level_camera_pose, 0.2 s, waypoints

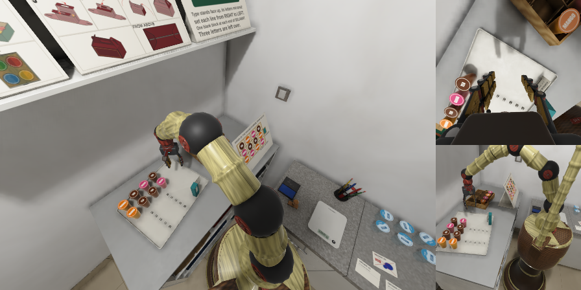R -268 778 517, 0 100 0, 100 0 2, 65. Base. Camera 1751, 0 76 66, 100 0 0
R433695379500600500600500502065 B500500500

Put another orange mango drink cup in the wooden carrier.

R412695362500600500600500502065
